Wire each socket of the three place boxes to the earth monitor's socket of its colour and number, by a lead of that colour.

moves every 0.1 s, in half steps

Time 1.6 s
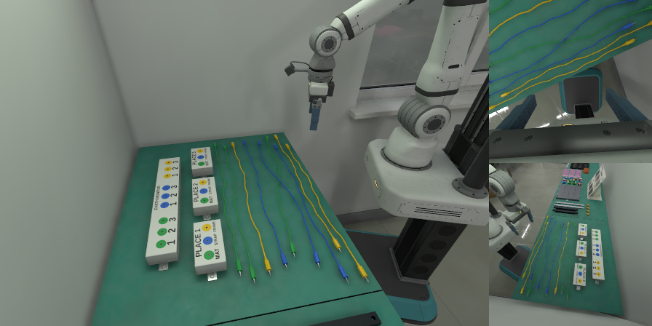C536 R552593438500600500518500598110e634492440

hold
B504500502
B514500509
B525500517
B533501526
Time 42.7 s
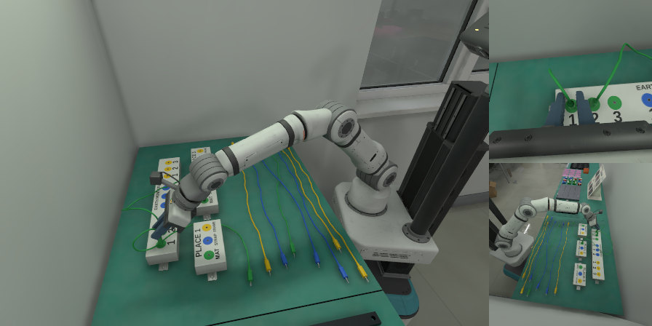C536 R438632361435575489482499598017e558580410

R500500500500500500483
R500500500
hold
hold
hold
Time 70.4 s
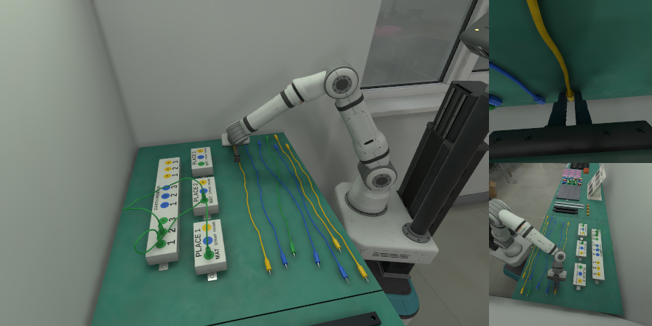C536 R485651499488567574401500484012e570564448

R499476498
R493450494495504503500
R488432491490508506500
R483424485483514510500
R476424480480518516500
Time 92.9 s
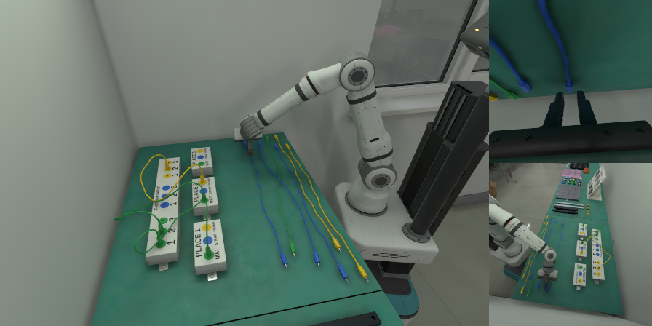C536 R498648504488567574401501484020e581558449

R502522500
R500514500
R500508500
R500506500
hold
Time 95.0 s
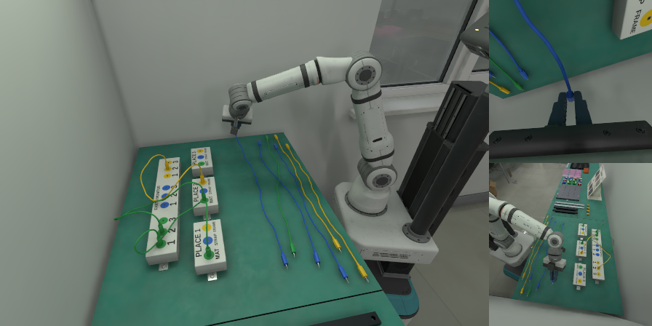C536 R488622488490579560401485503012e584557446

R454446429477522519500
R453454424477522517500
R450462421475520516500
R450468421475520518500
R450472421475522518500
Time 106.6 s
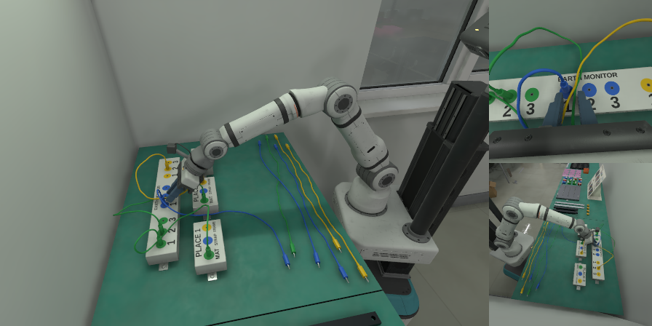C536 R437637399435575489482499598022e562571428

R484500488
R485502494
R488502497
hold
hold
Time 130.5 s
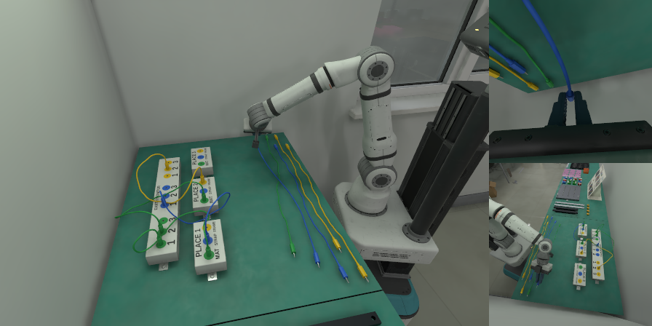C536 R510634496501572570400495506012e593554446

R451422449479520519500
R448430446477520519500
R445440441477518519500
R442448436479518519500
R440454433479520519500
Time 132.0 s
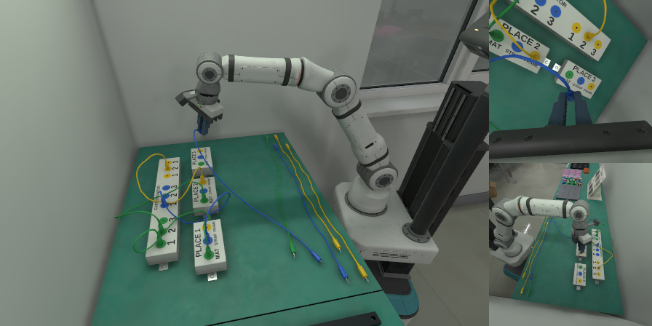C536 R461604442477596518432471567012e564568438

R437500429476520521500
R437508431477520519500
R441512430477518519500
R443516430476518521500
R444524434476518521500
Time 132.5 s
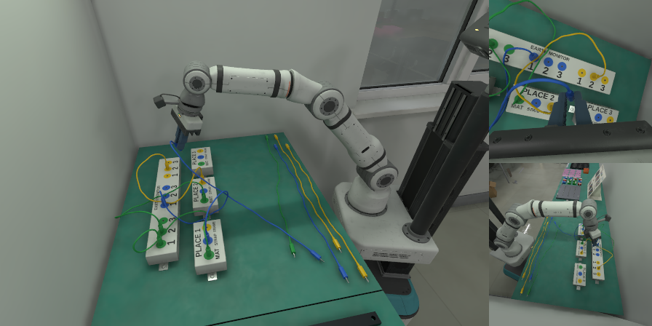C536 R444606422462592503451477584012e555575433

R446536437476518521500
R451550442479518519500
R462564453479518519500
R473576467476520521500
R489572487476520521500
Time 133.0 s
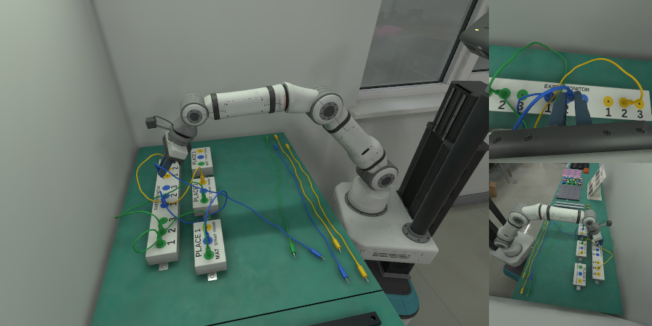C536 R432621408445583493471489595012e555576430

R500562498479518519500
R505542503484514515500
R503524503489508510500
R501510502495504505500
R501504502
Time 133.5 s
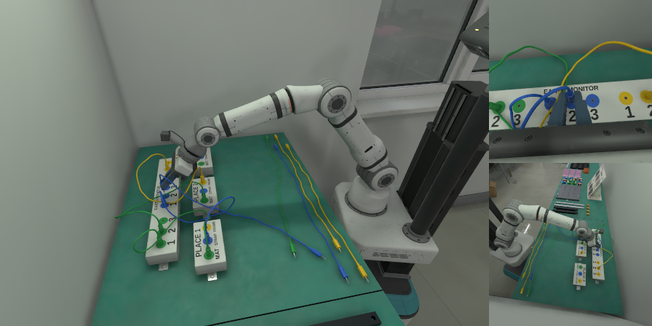C536 R432632408434574489482499598012e560572431

hold
hold
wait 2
R500508500
R502518499
R502524499
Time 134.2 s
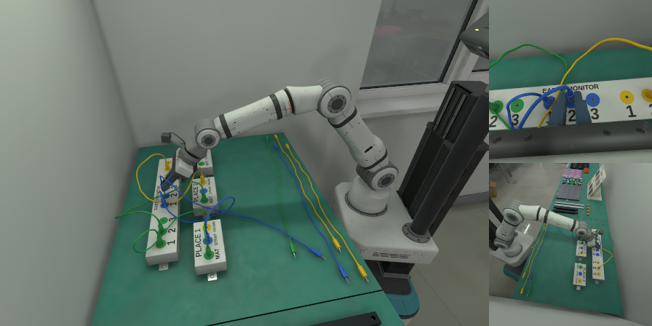C536 R432634408434574489482499598012e560572431

R502524500
R500526500
R500528500
R500532500
R500534500
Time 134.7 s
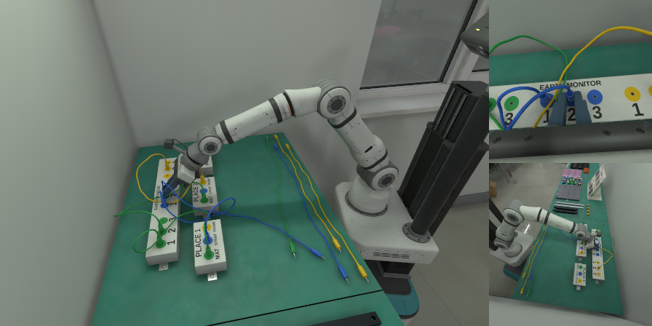C536 R432638408433573489482499598012e559572431

R500532500
hold
R500516500
R500506500
R500502500
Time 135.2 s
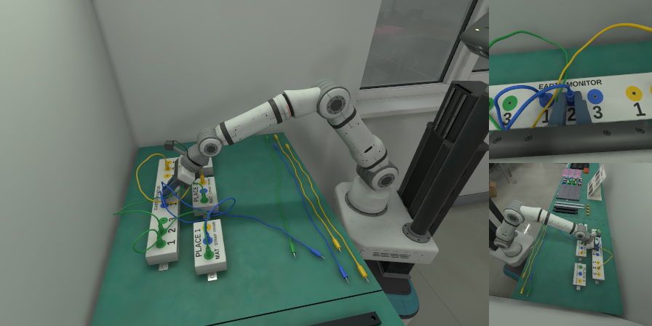C536 R432639408433573489482499598012e559573431

R500498500
hold
hold
R500498500500500500510
R500498500500500500508
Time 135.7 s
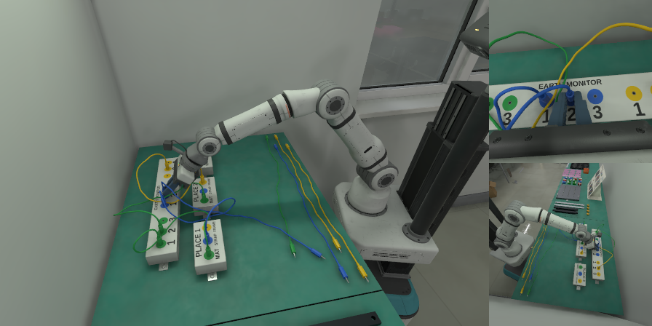C536 R432639408434574489482499598014e559573431

hold
hold
R506494501
R516482502
R530460505499502498500
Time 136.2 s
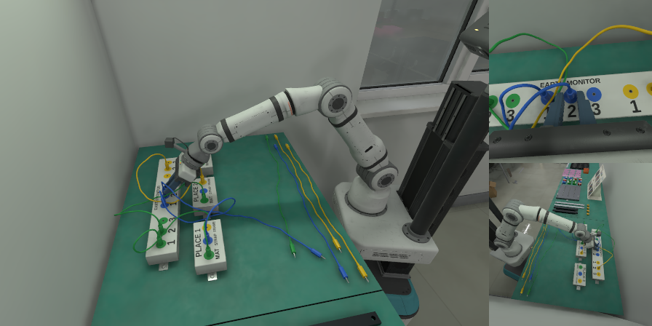C536 R434636408434575489482499598020e560571431

R546434507498504491500
R554416505496506484500
R555408501491510477500
R556414498491514471500
R562418491491514469500
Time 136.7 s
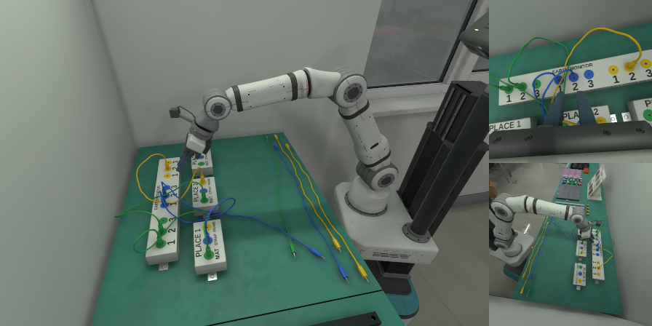C536 R449614409448585489492508599020e570565433

R573432479491514469500
R585456466491514469500
R592478455491514469500
R593494449491514469500
R594506447491514469500
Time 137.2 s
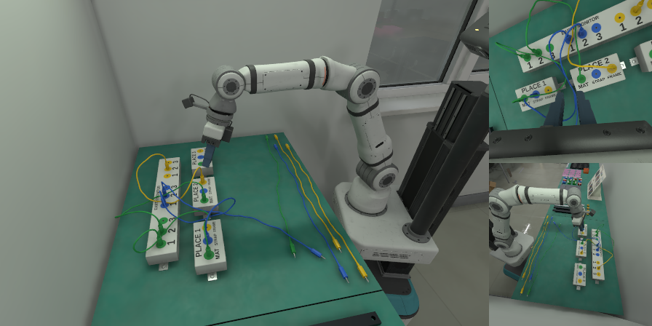C536 R473605398472595487508516598020e577561431

R594512447491514469500
R594512447491514469500
R594514447491512469500
R592514447491514469500
R592516447491514469500
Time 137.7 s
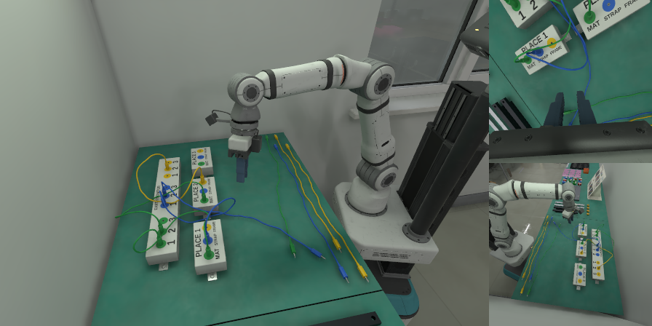C536 R498609384497598481526519595020e585558429

R592518447489514468500
R591522449489514468500
R591524449491514469500
R591526449491514469500
R588530452491514469500
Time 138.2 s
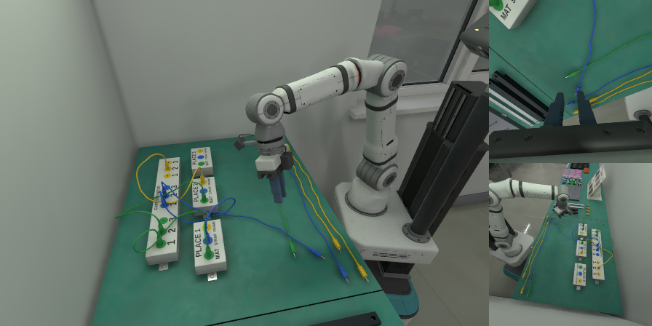C536 R523615370521593472543517588020e592555428

R584536453491514469500
R580548454489514468500
R574560459489514470500
R560572466491514471500
R546584474491514471500
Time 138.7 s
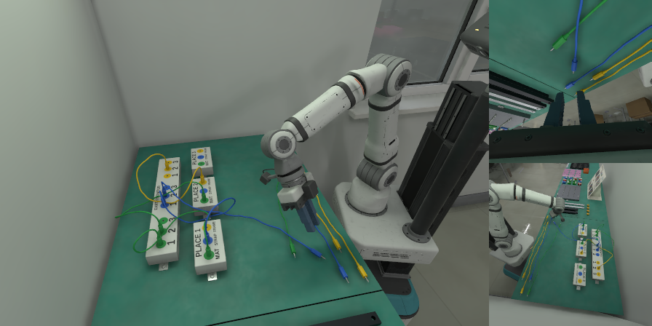C536 R542631359542581460558510581020e594555427

R529584483491514471500
R514572493491514471500
R505554497492512473500
R500534500495508480500
R502518500497504489500
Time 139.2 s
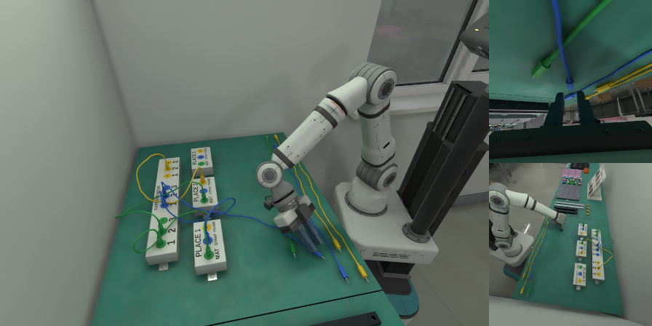C536 R545646358554567450568501574020e584559423

hold
hold
hold
R498508501500502502500
R500518502
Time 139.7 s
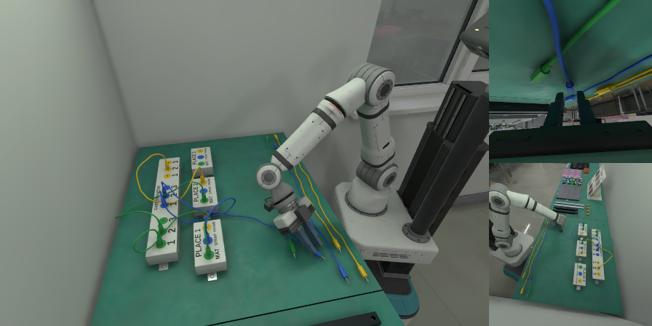C536 R545648358554567448568501573020e583560423

R501518502
R500514500
R500510500
R500506500
hold
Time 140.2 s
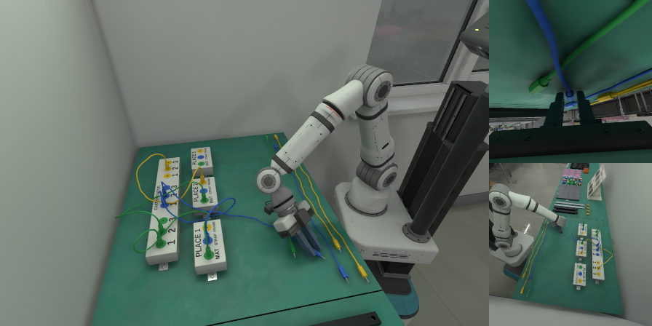C536 R545651358554567448568501573020e581560423

R500500500500502500480
hold
hold
hold
hold
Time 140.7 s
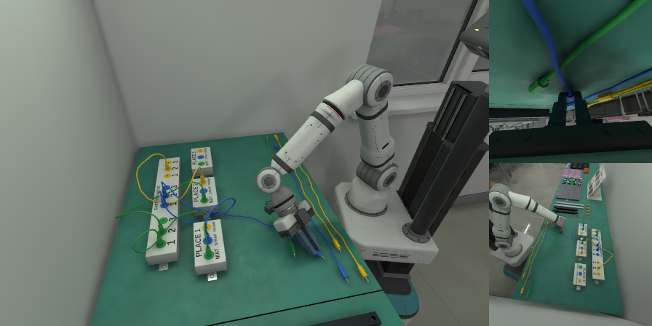C536 R545651358553567448569501572012e582560423

hold
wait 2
R498486501
R495466503502498500500
R487438509502496507500
R476416515503494511500
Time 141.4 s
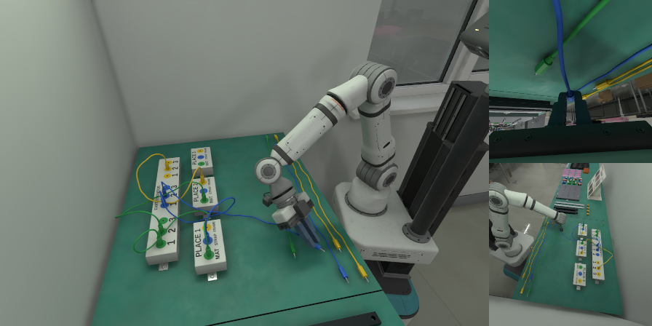C536 R543641359552569450568503574012e584559424

R464404520505490520500
R454408526507486529500
R447416532509486531500
R439424536511486532500
R432436541511484532500
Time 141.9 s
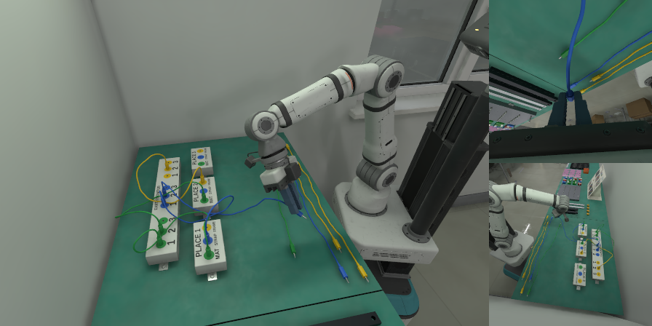C536 R529618368537585462556513582012e590556428

R429444544509484531500
R426452547509486531500
R426460547511486532500
R423468551511484532500
R421476550511484532500
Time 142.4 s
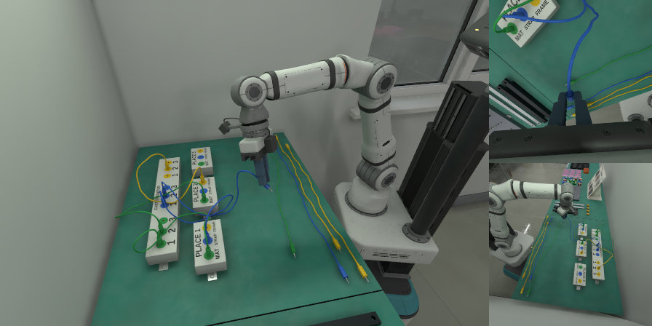C536 R508607381515595474538519590012e586557429

R421482552510486533500
R423486551510486533500
R423490553510484533500
R423496553511484532500
R423502553511486532500
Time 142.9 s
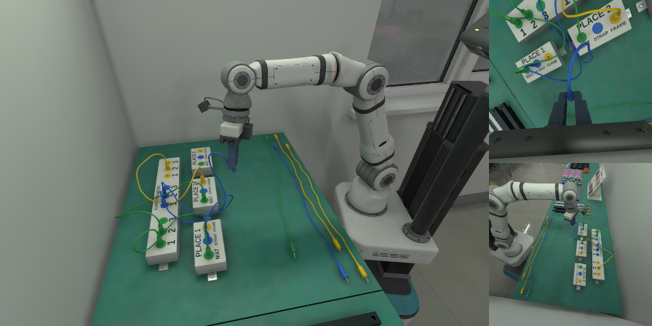C536 R487604396488598483519519596012e582559431

R423508553508486533500
R427514552508486533500
R430522550510486533500
R434538547511486532500
R442552543511484532500
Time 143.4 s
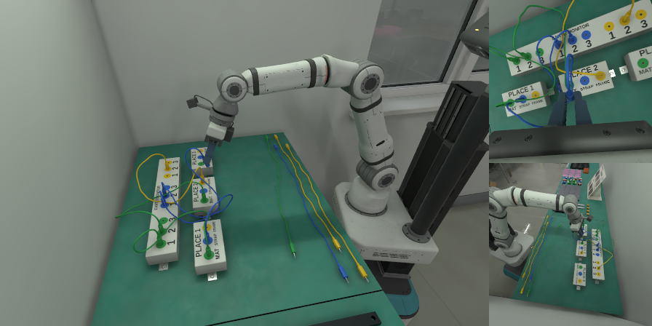C536 R467611409462592489501513599012e580559434

R456570534510484533500
R472580522508486533500
R489576512508486533500
R501564504509486531500
R508544500508490525500
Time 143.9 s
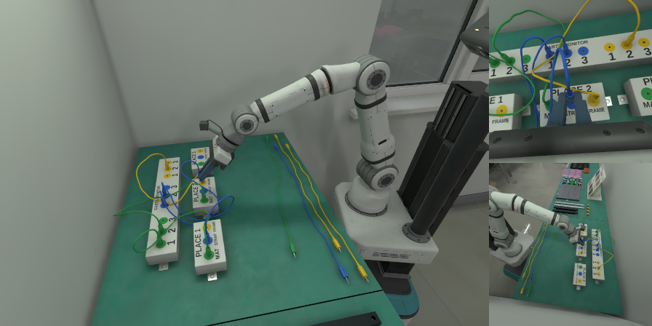C536 R462629414438578489485502599012e585557436

R506528500504492516500
R504512499502496507500
R502504500
hold
hold
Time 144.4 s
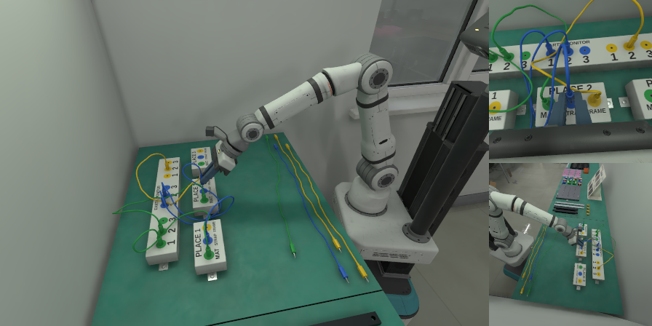C536 R463632414434575489482499598012e586556436

hold
hold
hold
R500502500
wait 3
R500508500
R500518500
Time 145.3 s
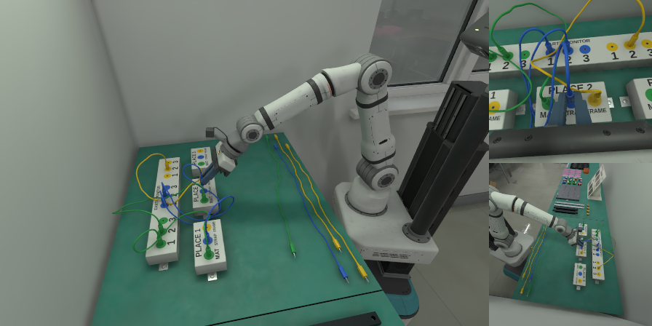C536 R463633414434575489482499598012e586556436

R500524500
R500524500
R502526500
R502528500
R500530500
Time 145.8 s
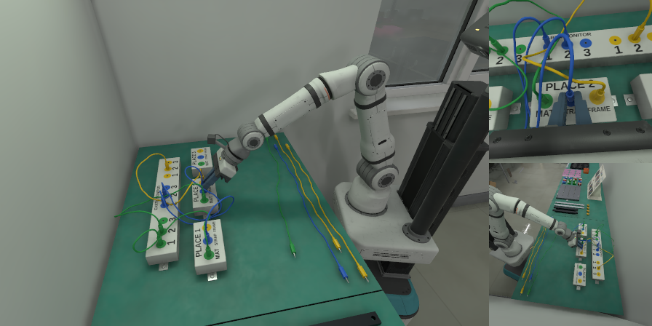C536 R463638413433573489482499598012e584557436

R500530500
R500530500
hold
R500514500
R500506500
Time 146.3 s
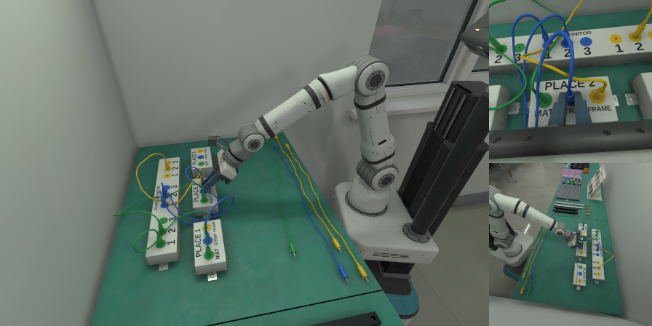C536 R463640413433573489482499598012e584557436

R500500500
R500496500
hold
hold
R500496500500500500510
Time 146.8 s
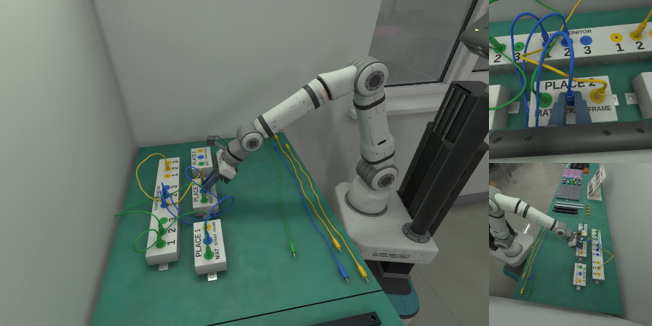C536 R463640413435575489482499598012e584557436

R500496500500500500508
hold
hold
hold
R504496501
R512486503
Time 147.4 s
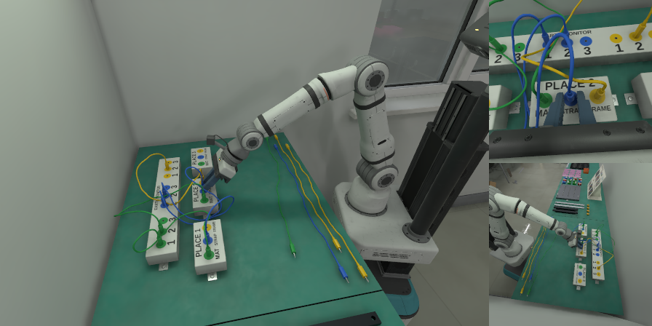C536 R463639413435575489482499598020e584557436

R524468504499502498500
R538448505495506495500
R544436505489512487500
R542430504484518480500
R537430501481522477500
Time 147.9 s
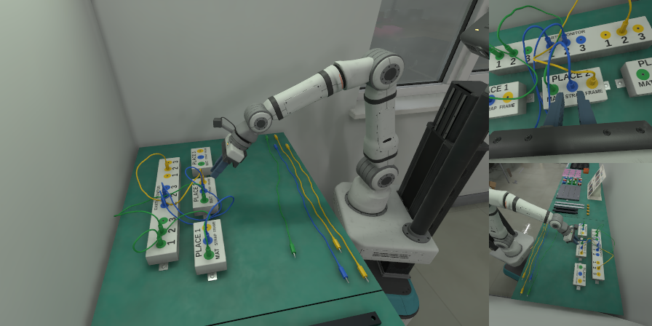C536 R472625415441580489491508599020e595553438

R538430497482524475500
R541432492482524475500
R543434486482522475500
R548448473481522477500
R552468457481522477500
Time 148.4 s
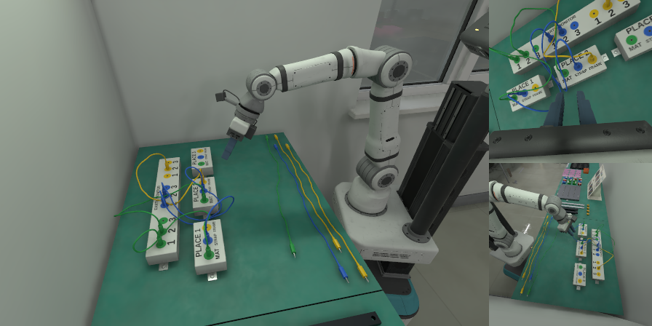C536 R484607411457589485517524596020e600552439

R555484446482522475500
R554496441482522475500
R554506439482522475500
R554508439479522476500
R552510441479522476500
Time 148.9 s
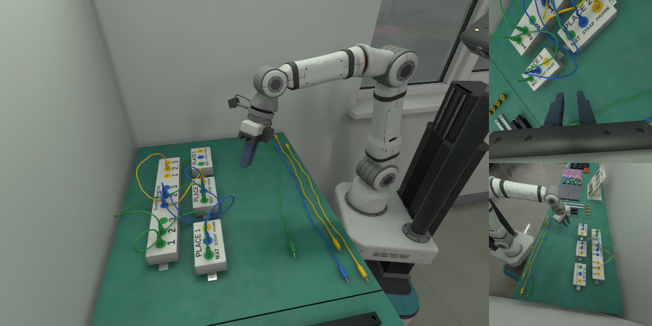C536 R499606396474593476543534584020e603552437

R554512441482522475500
R552514441482522475500
R552514441479522476500
R551518443479524476500
R551522445482524475500
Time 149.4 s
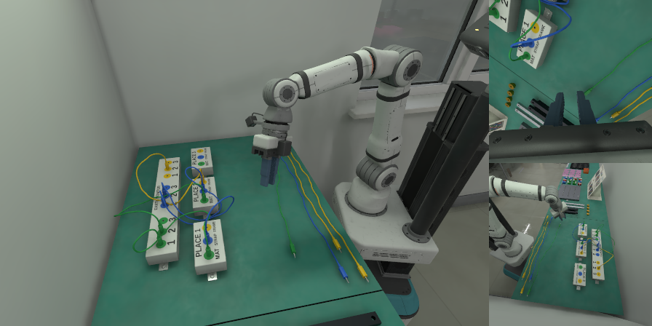C536 R514610379489592463567535565020e605551437

R549530446482522475500
R546536450481522477500
R543544453481522477500
R537552460481522477500
R529562468479522476500
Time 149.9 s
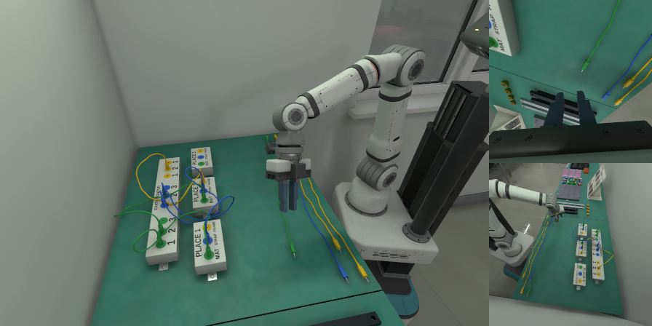C536 R526622366499586448586527543020e607551436

R523568475480522474500
R515572483482522475500
R509574488481524477500
R505568495481524477500
R502556499481522477500
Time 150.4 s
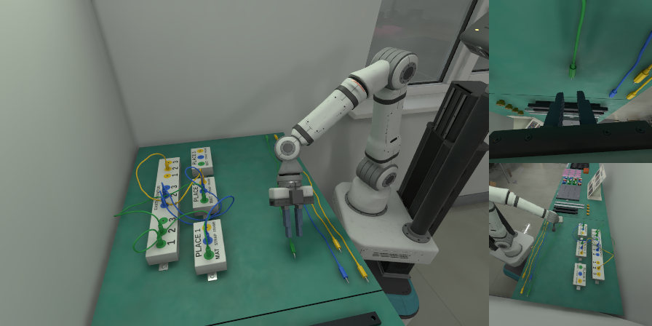C536 R529641361505574433598511519020e600552433

R500540500484518480500
R500524502489514485500
R500512502494508492500
hold
hold
